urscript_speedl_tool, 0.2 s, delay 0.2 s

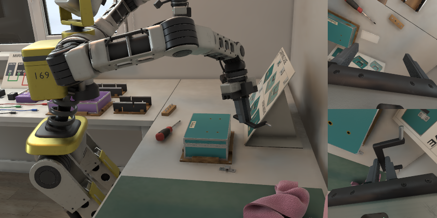R 230 419 1016, 15 96 -23, 83 0 56, 15. L 53 208 1387, -1 100 0, -3 0 100, 110. Base. Camera 552, -2 34 94, 100 6 0

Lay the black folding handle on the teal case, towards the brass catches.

speedl(in_tool([0.204, -0.160, -0.019, 0.39, -0.17, 1.24]), a=5) # right
rq_move(254) # right
speedl(in_tool([0.000, 0.000, 0.000, 0.00, 0.00, 0.00]), a=5) # left
rq_move(0) # left
set_base([0.000, 0.000, 0.00])
